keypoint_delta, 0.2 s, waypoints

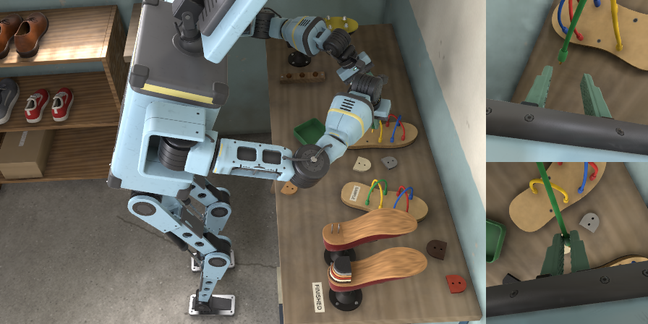R 324 1278 1223, 23 95 22, 91 -13 -40, 10. L 345 1310 1415, 56 79 -25, -82 50 -27, 40. Base. Camera 1440, -5 76 65, 100 7 0

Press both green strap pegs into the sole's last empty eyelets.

R500500500509499496490502504 L500500500500500500499500500 B500500500
